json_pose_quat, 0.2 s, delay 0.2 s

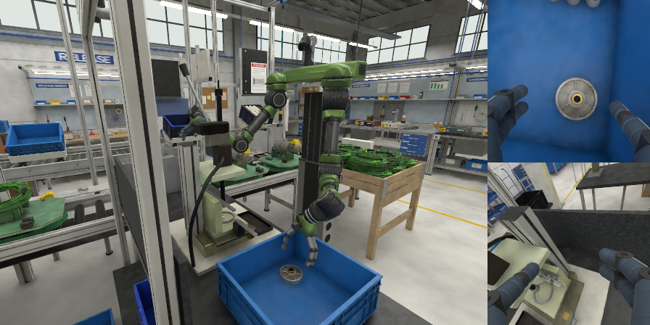R 698 -209 1382, 68 49 -55, 46 -86 -21, 75, tips 0 -46 145, 12 46 147, -12 46 147. L 564 444 995, 39 4 -92, 7 -100 -2, 102, tips 0 60 145, 12 -59 146, -12 -59 146. Camera 1142 943 1564, -55 -79 -27, -82 57 -1
{"right": {"position": [0.698, -0.209, 1.382], "rotation": [0.203, -0.864, -0.166, -0.430], "gripper": 0.075, "thumb": [0.000, -0.046, 0.145], "index": [0.012, 0.046, 0.147], "middle": [-0.012, 0.046, 0.147]}, "left": {"position": [0.564, 0.444, 0.995], "rotation": [0.016, -0.979, -0.030, -0.200], "gripper": 0.102, "thumb": [0.000, 0.060, 0.145], "index": [0.012, -0.059, 0.146], "middle": [-0.012, -0.059, 0.146]}}

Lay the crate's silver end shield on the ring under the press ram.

{"left": {"position": [0.572, 0.425, 0.932], "rotation": [0.019, -0.979, -0.029, -0.199], "gripper": 0.098, "thumb": [0.000, 0.058, 0.145], "index": [0.012, -0.056, 0.146], "middle": [-0.012, -0.056, 0.146]}}
